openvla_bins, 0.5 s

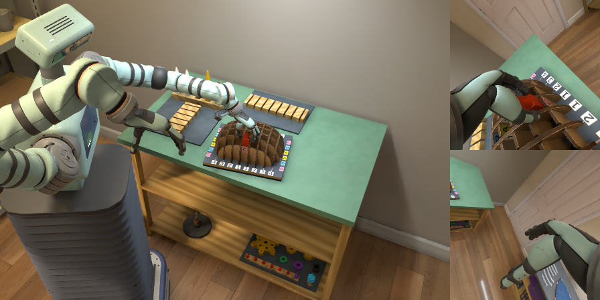R -143 -2 887, 0 75 67, 100 -4 4, 81, tips 13 -10 103, 18 89 104, 3 90 105. L 81 -47 1631, -2 75 67, -96 -20 19, 40, tips 12 -14 105, 18 -64 105, 3 -68 105. Base. Camera 1190, 0 -74 -67

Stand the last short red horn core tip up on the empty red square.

128 128 128 128 128 128 255 128 128 128 128 128 128 128 128 128 125 90 105 128 122 123 117 128 128 128 127 129 128 128 132 128 128 128 128
